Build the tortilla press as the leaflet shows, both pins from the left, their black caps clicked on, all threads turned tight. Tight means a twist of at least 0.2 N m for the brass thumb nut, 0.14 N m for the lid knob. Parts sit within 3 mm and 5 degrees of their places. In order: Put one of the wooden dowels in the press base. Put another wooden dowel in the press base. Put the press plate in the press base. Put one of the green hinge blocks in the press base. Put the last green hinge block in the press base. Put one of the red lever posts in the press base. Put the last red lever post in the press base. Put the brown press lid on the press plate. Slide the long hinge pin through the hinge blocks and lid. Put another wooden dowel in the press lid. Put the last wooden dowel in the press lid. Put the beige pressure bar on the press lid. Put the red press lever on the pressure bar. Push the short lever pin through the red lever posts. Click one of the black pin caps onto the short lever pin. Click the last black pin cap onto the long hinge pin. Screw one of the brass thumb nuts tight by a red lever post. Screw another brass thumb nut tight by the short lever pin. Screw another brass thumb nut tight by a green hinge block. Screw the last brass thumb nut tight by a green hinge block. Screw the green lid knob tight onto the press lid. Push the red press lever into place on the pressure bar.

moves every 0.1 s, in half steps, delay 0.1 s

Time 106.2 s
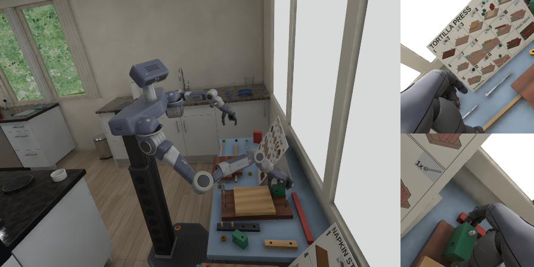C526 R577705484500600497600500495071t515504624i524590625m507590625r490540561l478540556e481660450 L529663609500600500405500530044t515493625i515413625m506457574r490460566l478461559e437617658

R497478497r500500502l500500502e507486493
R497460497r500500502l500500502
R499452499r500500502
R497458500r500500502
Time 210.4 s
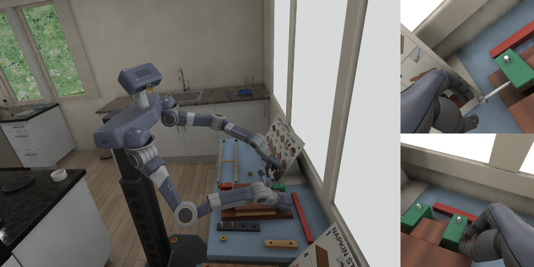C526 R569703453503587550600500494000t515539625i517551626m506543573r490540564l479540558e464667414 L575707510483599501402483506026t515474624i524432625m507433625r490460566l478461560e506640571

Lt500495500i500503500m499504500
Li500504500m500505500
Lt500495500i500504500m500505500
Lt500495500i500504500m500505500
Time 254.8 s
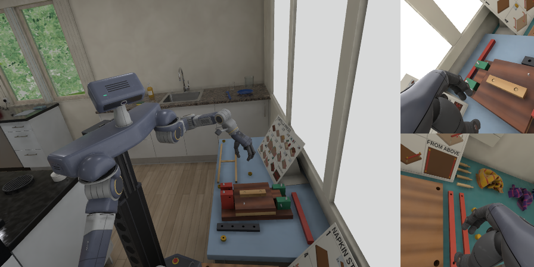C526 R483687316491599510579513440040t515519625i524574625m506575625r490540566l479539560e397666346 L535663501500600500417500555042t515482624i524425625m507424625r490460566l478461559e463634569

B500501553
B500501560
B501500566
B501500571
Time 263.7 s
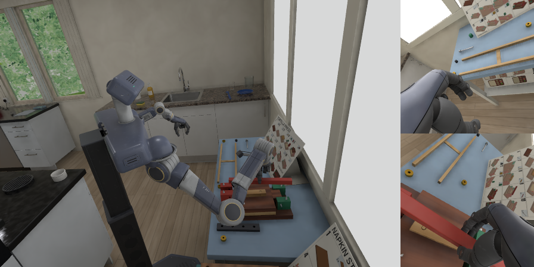C526 R548681473496598483513518597019t515530624i523564625m506564625r490542556l478542551e507658401 L446663591500600500407500464042t515482624i524425625m507424625r490460566l478461559e348634571

R487528505500488500500
R494522500
hold
hold
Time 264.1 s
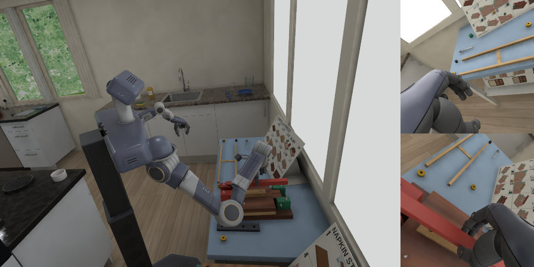C526 R546685474497598482505518598019t515530624i523564625m506564625r490542556l478542551e506660402 L447663591500600500407500464042t515482624i524425625m507424625r490460566l478461559e348634571

hold
R499508499
R499518499
R497518497
R499512499
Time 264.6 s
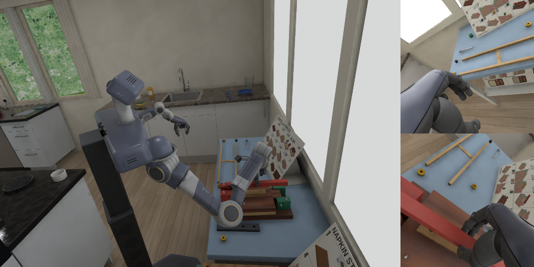C526 R546687474497598482505518598019t515530624i523564625m506564625r490542556l478542551e505661402 L446663591500600500407500464042t515482624i524425625m507424625r490460566l478461559e348634571

R499510499501500499500t503527490m500485493r500501500
R499512499
hold
hold
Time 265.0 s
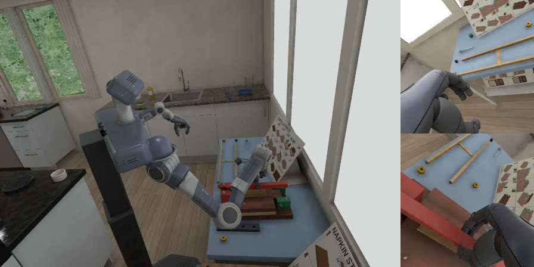C526 R546690474498598483505518598019t515530624i523564625m507564625r490543556l478542551e503663402 L446663591500600500407500464042t515482624i524425625m507424625r490460566l478461559e348634571

R499498499
hold
R499500499
R497510497501500499500
R498520496503502497500e488508492
R498520496
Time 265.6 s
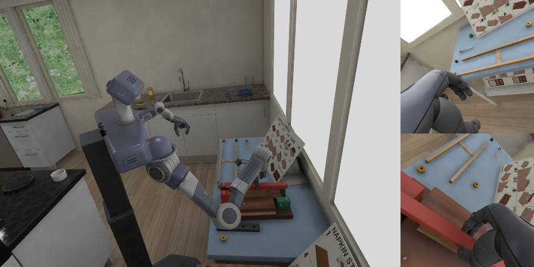C526 R546691474498598483506517598019t515530624i523564625m507564625r490543556l478542551e503664402 L446663591500600500407500464042t515482624i524425625m507424625r490460566l478461559e348634571

R497516497501500499500
R499508499
hold
hold
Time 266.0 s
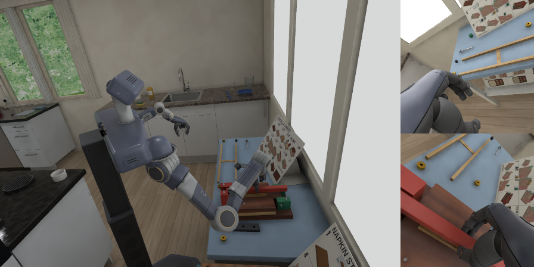C526 R546695474499599484506516599019t515530624i523564625m507564625r490543556l478542551e501665401 L446663591500600500407500464042t515482624i524425625m507424625r490460566l478461559e348634571

R499498499
Rt502521493i499488496m499488495
Rt501507499i500496499m499496499
Rt500499500i500501500m500501500
Rt500498500i499502500m500502500
Rt500498500i499503500m501503500
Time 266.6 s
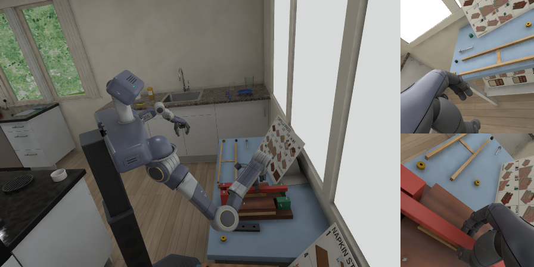C526 R546695474499599484506516598021t515528624i523564626m507565626r490543556l478542551e501665401 L446663591500600500407500464042t515482624i524425625m507424625r490460566l478461559e348634571

Rt500497500i500504500m500504500
Rt500494500i501506500m500506500r500498503l501498503
R499500499r500497504l501497504
Rr500498507l500499504
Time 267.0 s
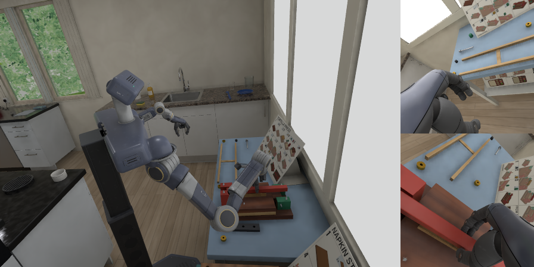C526 R546695474499599484506516599030t514525624i523569626m507569626r490543556l478542551e501665401 L446663591500600500407500464042t515482624i524425625m507424625r490460566l478461559e348634571

Rl500499502
R499496499r500499503l500500502
R499478499m499500500r500500502
R499458499r500500502l500500502
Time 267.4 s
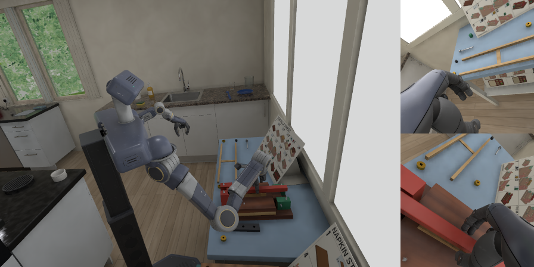C526 R546695474499599484506516598036t514521624i524572626m507572625r490540563l478540556e501665401 L446663591500600500407500464042t515482624i524425625m507424625r490460566l478461559e348634571

R499452499r500500502
R497458497r500500502l500500502
R499476499
R499492499
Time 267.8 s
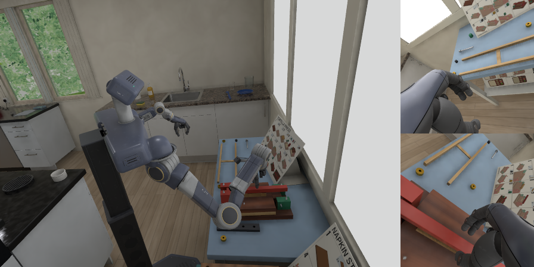C526 R546686474499599484506516599036t514521624i524572626m506572626r490540565l478540558e504662401 L446663591500600500407500464042t515482624i524425625m507424625r490460566l478461559e348634571

Rl501500501
hold
R500496497 L500500500t500496500i500503500m500504500
R498478493500504500500l500499501 L503512511t500495500i500504500m500505500
R497460486501508499500 L509526525501498499500i500504500m500505500
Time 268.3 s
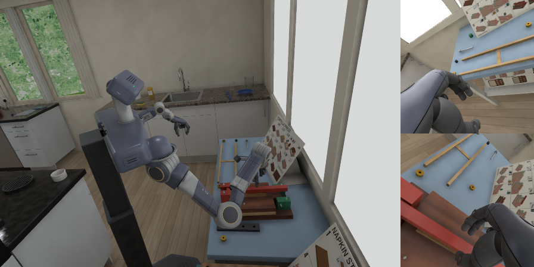C526 R546684474499599484507516598036t514521624i524572626m506572626r490540566l479540559e505661401 L447663591500600500407500464039t515480624i524427625m507426625r490460566l478461559e348635571

R494460466504518498500 L515540542503496500500t500496500i500504500m500505500
R492466448506530497500e474510461 L518552553503494500500t500497500i500504500m500505500
R490470438506536497500e466514457 L520556558503494500500t500496500i500504500
R490472438506534497500e464516463 L521558559503494500500t500501500i500499500m500501500
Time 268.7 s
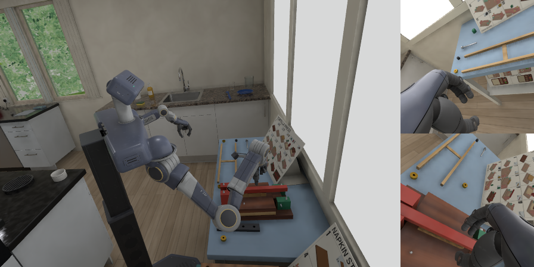C526 R544676466499599487524513596036t514521624i524572626m506572626r490540566l479539560e500662394 L451673601500600501408501461028t515476624i524432625m507433625r490460566l478461559e353640573

R489472439508534497500e464516468 L521556559503494500500t500495499i499502500m500503499
R491472439508536497500 L520552555504494498500t500498500i500501500m499500500
R490472438506534497500 L515540542t500495499i500503500m500503499
R489472439506534497500 L509526528503498500500t501489497i500506498m500505498r500500497l501500498
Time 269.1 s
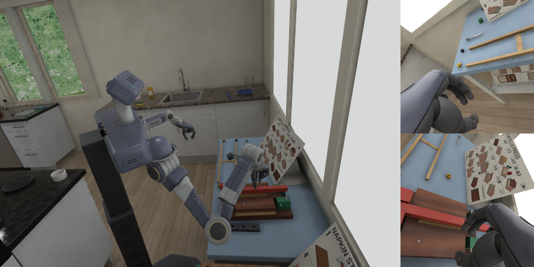C526 R543671455499600493546507589036t514521624i524572626m506572626r490540566l479539560e493665389 L455684613500600502409501458024t515473624i523433625m506435625r490460566l478461559e358644575

R489472439506536497500 L503514514t500499500i500501500m500501500r500499500l501500500
R490474441507534498500 Lt500503501i500498500m500497501r500500501
R492476448504530498500 Li500496501
R493480458504524498500 Li500498501l500500501
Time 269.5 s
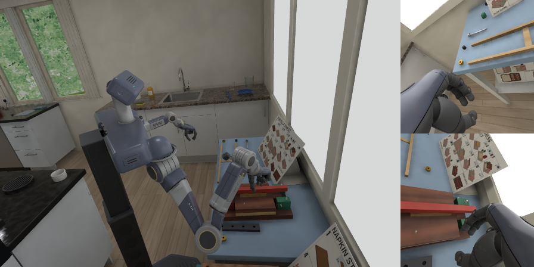C526 R541665442500600498567502574036t514521624i524572626m506572626r490540566l479539560e486668385 L456688617500600503410501457018t515469623i524436625m506436625r490460565l479461559e361645575

R495488476
R497496492500504500500
R499500499
hold
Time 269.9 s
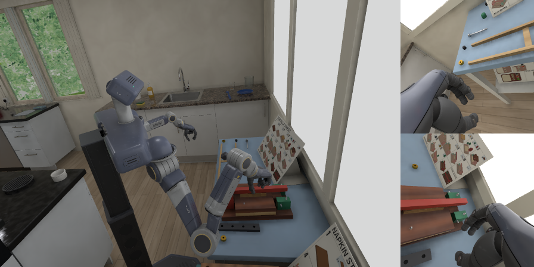C526 R540662436500600500575500566036t514521624i524572626m506572626r490540566l479539560e484668383 L456688617500600503410502457023t515472624i524433626m506434625r490460566l479461560e361645575

hold
B501505494
B502515482
B504527469
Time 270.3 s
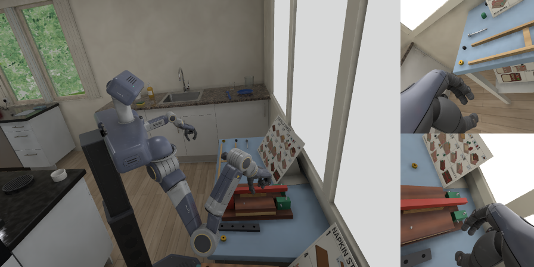C526 R539663436500600500576500565036t514521624i524572626m506572626r490540566l479539560e483668383 L457688617500600504410502457023t515472624i524433626m506434625r490460566l479461560e361645576

B506536458
B509545448
B510552439
B511557433
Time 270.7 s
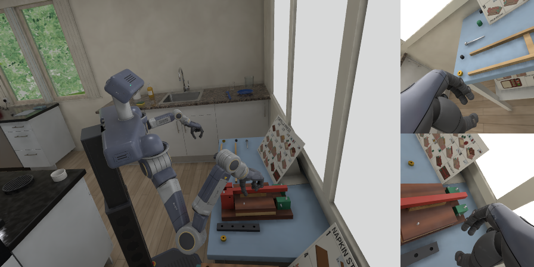C526 R530663434500600500583500556036t514521624i524572626m506572626r490540566l479539560e468668389 L470688623501600504405502469023t515472624i524433626m506434625r490460566l479461560e370645595

B513560428
B514562426
B513561426
B512559429
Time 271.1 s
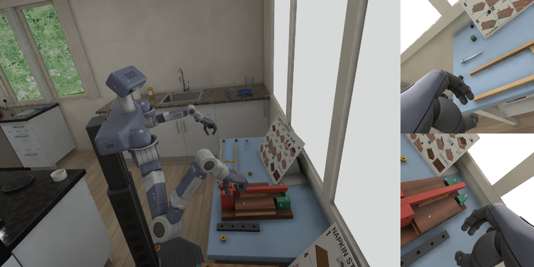C526 R512663434500600500594500534036t514521624i524572626m506572626r490540566l479539560e438668406 L500688632501600503400502493023t515472624i524433626m506434625r490460566l479461560e399645631

B511556434
B510550440
B508543449
B506534459
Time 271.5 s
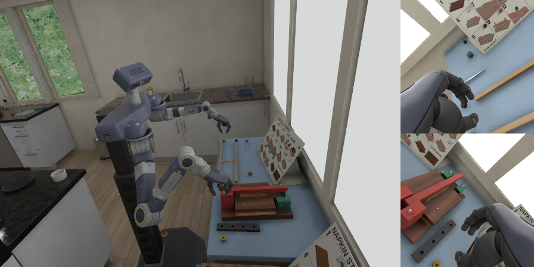C526 R498662437500600499599500515036t514521624i524572626m506572626r490540566l479539560e420668423 L524688633502600503401501512023t515472624i524433626m506434625r490460566l479461560e424645651

B504525471
B503514483
hold
hold
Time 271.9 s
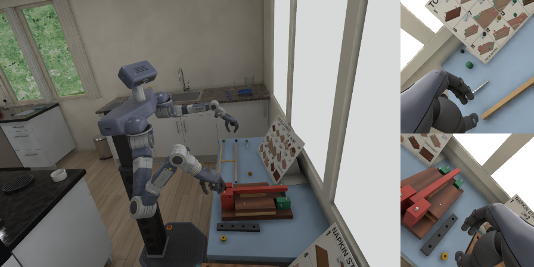C526 R492662438500600499600500508036t514521624i524572626m506572626r490540566l479539560e415668429 L534688633502600503402501520023t515472624i524433626m506434625r490460566l479461560e432645656

hold
hold
hold
hold
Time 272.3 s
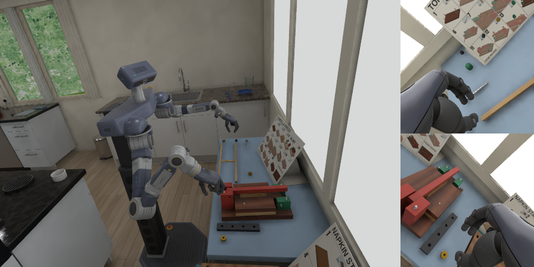C526 R492663437500600500600500508036t514521624i524572626m506572626r490540566l479539560e415668429 L533688631502600503402502520023t515472624i524433626m506434625r490460566l479461560e432645656

hold
hold
hold
L516510504
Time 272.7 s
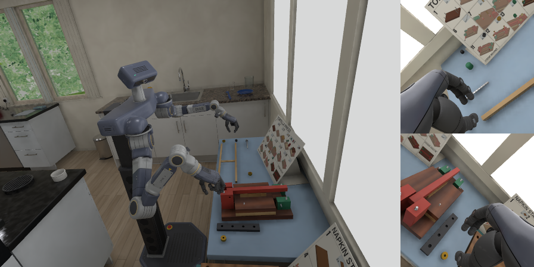C526 R492663438500600500600500508036t514521624i524572626m506572626r490540566l479539560e416668429 L534688632502600503402502520023t515472624i524433626m506434625r490460566l479461560e432645656

L536526512501498499500
L554540518501496499500
L568548521501496499500
L576552522503496497500e567508479
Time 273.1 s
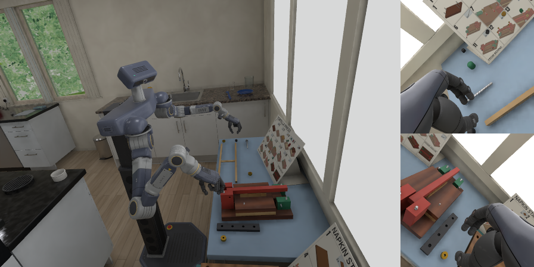C526 R492663438500600500600500508036t514521624i524572626m506572626r490540566l479539560e416668429 L541693634502600503402502518023t515472624i524433626m506434625r490460566l479461560e438647654

L574554524503496497500e566506474
L566550521503496497500e564508470
L553546517503496497500e553508470
L531542511
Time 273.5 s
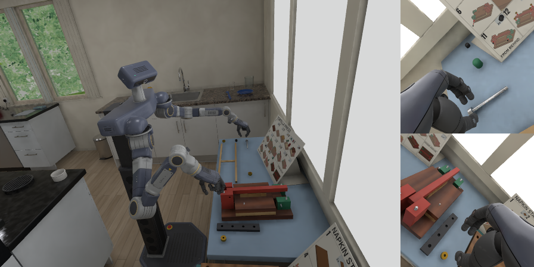C526 R492663438500600500600500508036t514521624i524572626m506572626r490540566l479539560e416668429 L557705639503600505401502515023t515472624i524433626m506434625r490460566l479461560e453649649

L511536505
L501520501
L499506499
hold
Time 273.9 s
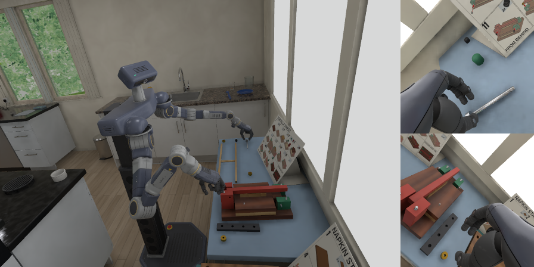C526 R492663438500600500600500508036t514521624i524572626m506572626r490540566l479539560e415668429 L562713641504600505401503515023t515472624i524433626m506434625r490460566l479461560e457651645

hold
L497514500500498497500
L497530500t500496500i500505500m500504500
L497534500i500506500m500505500
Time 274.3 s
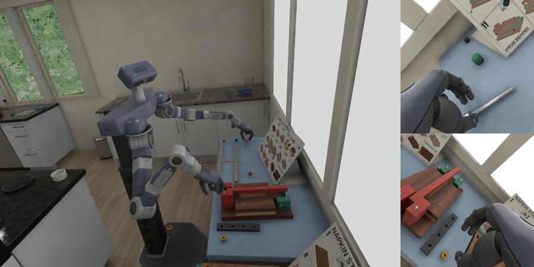C526 R492663438500600500600500508036t514521624i524572626m506572626r490540566l479539560e415668429 L562714640505600505401504514023t515472624i524433626m506434625r490460566l479461560e457652645

L499528499t500496500i500506499m500505500
L497518500t500497500i500506499m500505500
Lt500497500i500505500m500505500
Lm500505500
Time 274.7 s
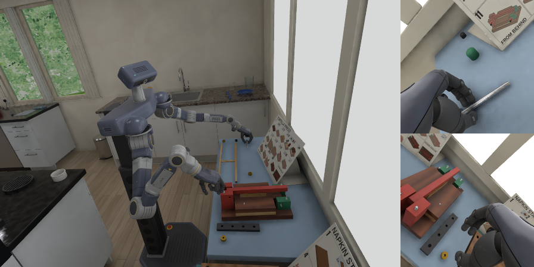C526 R492663438500600500600500508036t514521624i524572626m506572626r490540566l479539560e415668429 L561720641505600505401504514012t515468624i524441625m506440625r490460566l479461560e457655643

Lt500496500i500504500m500505500
Li500505500m500505500
Lt500495500i500505500m500505500
Lt500497499i500501499m500501499
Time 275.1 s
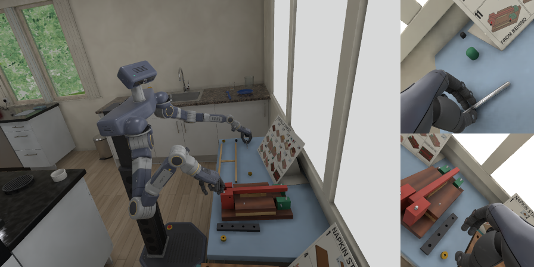C526 R492663438500600500600500508036t514521624i524572626m506572626r490540566l479539560e415668429 L561720641505600505401504514006t515466625i524445626m506446626r490460566l479461560e457654643

Lt500491497i499503498m500502498r500500498l500500498
Lt501486495i498505497m499504497r500500497
Lt501485495m499506497l501500497
Li498506498r500500497
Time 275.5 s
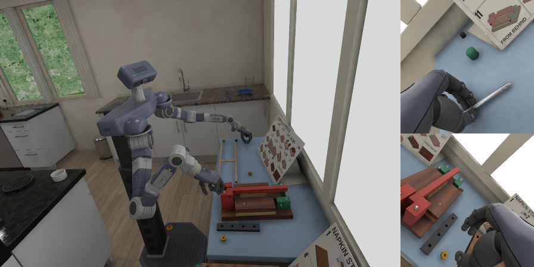C526 R492663438500600500600500508036t514521624i524572626m506572626r490540566l479539560e416668429 L561720641505600505401504514004t515465624i524446625m506446625r490460565l479461558e457655643

L499502499m500507497r500500497l501499497
L499494499r500500497
L497486500m500506497r500500497l500500498
L499478501r500500497l500500498
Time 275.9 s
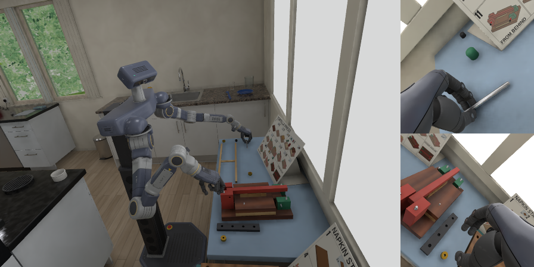C526 R492663438500600500600500508036t514521624i524572626m506572626r490540566l479539560e416668429 L561720640505600505401504514003t515465624i523446625m506447625r490460561l479460555e457654643

L497474500
L497474500i499507497r500499498l500499498e502484510
L497476500
L499478499
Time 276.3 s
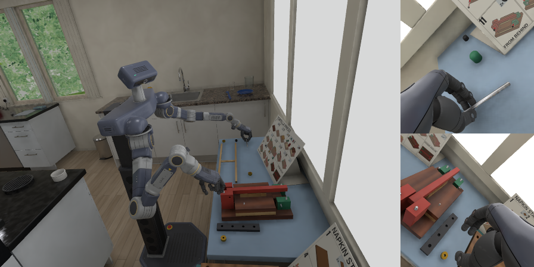C526 R492663438500600500600500508036t514521624i524572626m506572626r490540566l479539560e415668429 L561715641505600505401504514003t515465624i523446625m506447625r491460558l479460553e457652644

L499480499i499506498r499499499l500499499
hold
hold
L497498500r500499499
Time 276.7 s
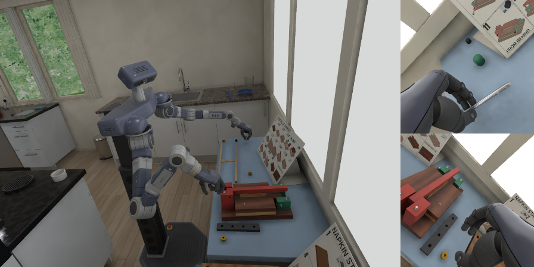C526 R492663438500600500600500508036t514521624i524572626m506572626r490540566l479539560e415668429 L561712640505600505401504514003t515465624i524446625m507447625r490459557l478458552e456651646

hold
R499502501501498499500t501504500i500495500m500495500 L497494497
R510516507508494497500t501505500 L496478490
R522530515518488495500i500494500m500495500 L492462479499500501500
R530542520525482494500t500504500i500494500m500494500 L480464448499500504500
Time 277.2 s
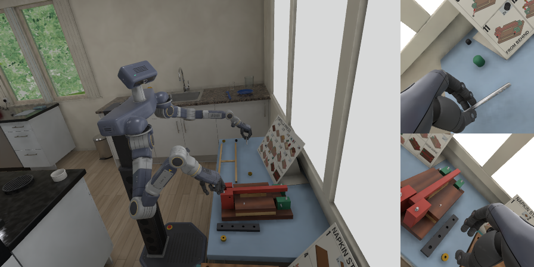C526 R494664439501600502600499510030t515524624i524568626m506569626r490540566l479539560e415670430 L561710640505600505401504514003t515465624i524446625m507447625r490458556l478458551e456650646

R534546522528480494500t500504500i500494500m500495500 L470476416499498504500e490494507
R536548523528478494500i500494500m500494500 L466484399499498504500e494498503
R537550522530478492500t500504500i500494500m500494500 L465484398499498504500e501502499
R539550523530480492500t500504500i500494500m500494500 L465484398497498506500e510506493
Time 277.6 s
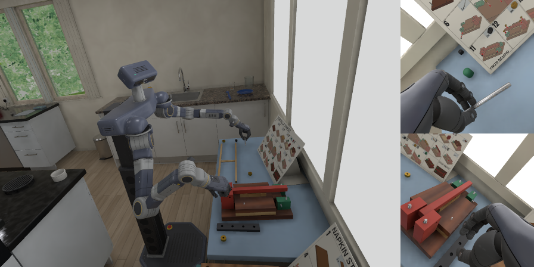C526 R501674444503597523597491523019t515528624i524561626m506562626r490540566l479539560e417675436 L556704624502600505401502513003t515465624i524446625m507447625r490458556l478458551e454649648

R537550525528480491500t500504500i500494500m500494500 L464484399499498507500e517506488
R535548527527480492500t500504500i500494500m500494500 L464484399e522506485
R530544526524484492500t500504500i500494499m500494499 L465484398499500504500e528504482
R519536526515490495500t500504500 L465484398497500506500e533504477
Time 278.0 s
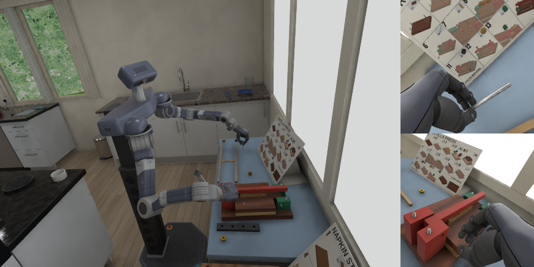C526 R510685450503590544591479535007t515533624i524554626m506555626r490540566l479539560e420678440 L548701602499600504401498511003t515465624i524446625m507447625r490458556l478458551e456650646

R506526528t500505500i500498500 L465484398497498506500e540504472
R499516524t500505500m500499500 L464484399497498506500e546504466
R499510518t499505500 L465484400499498507500e549504461
R499506516t499505500 L465484400e551502455
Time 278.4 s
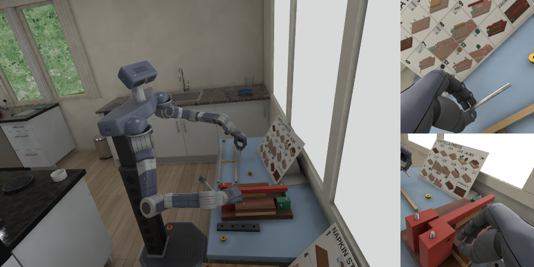C526 R513691456503587550589475538000t516538624i524551626m506551625r490540566l479539560e422680444 L540698580495600503401494510003t515465624i524446625m507447625r490458556l478458551e464651640

R499506516t500504499i499497499m500498500l500500499 L465486398499500504500e553500451
R499504510t501513495i498493497m500494497r500500498l500501498 L464486399497500506500e554496444
Rm500493497r500500497l501500497 L465484400497498506500t502486495r500499499
Rt501506498i499497499m500497499r500500497l501501497 L465484400497498506500
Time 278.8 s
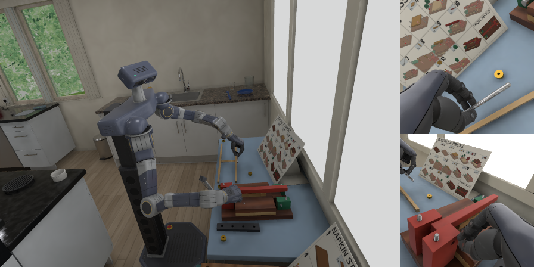C526 R513692459503587550589475538000t515542624i524549625m506550625r490540565l478539559e421681445 L532695555490599502401490510003t515465624i524446625m507447625r490458556l478458551e478651626

Rt500502499i499499499m500499499r500500497 L465484400499500507500e550494424
Rr500500497l500500498 L465484400500500506500e548488418
R497498500t500503499l500500498 L466484399499498504500e540488414
Rr500501498 L465486400497498503500e533490413
